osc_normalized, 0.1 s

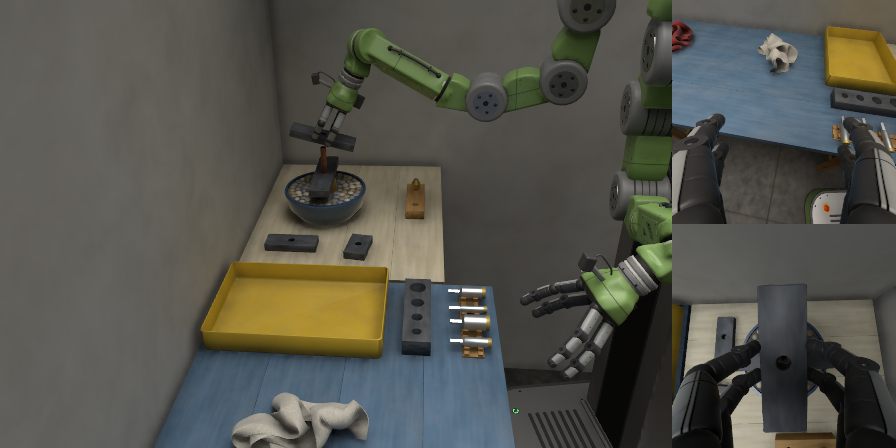R 647 -369 229, 45 -9 -89, -20 -98 0, 48, tips 18 -32 146, 18 32 146, -18 31 146, -18 -32 146. L 331 396 170, 76 -3 -65, -4 -100 1, 126, tips 18 74 147, 18 -74 147, -18 -74 147, -18 74 147. Base. Camera 696 1179 856, -4 -86 -50, -100 7 -4

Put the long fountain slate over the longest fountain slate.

[-0.009, 0.004, -0.018, 0.005, -0.006, 0.000, 0.48, 0.000, 0.000, 0.000, 0.000, 0.000, 0.000, 0.000, 0.000, 0.000, 0.000, 0.000, 0.000, 0.000, 0.000, 0.000, 0.000, 0.000, 0.000, -1.00, 0.000, 0.000, 0.000, 0.000, 0.000, 0.000, 0.000, 0.000, 0.000, 0.000, 0.000, 0.000, 0.000, 0.000, 0.000]
